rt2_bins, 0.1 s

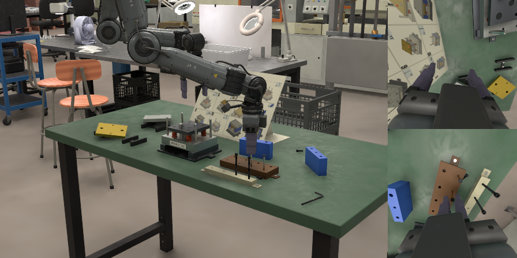R 439 -259 83, 0 0 -100, -31 -95 0, 16. L 300 199 170, 0 0 -100, -94 -34 0, 80. Base. Camera 116 -1790 622, 9 95 -29, 100 -9 -2

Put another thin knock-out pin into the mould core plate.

0 128 128 127 128 128 128 212 128 128 128 128 128 128 37 128 128 128
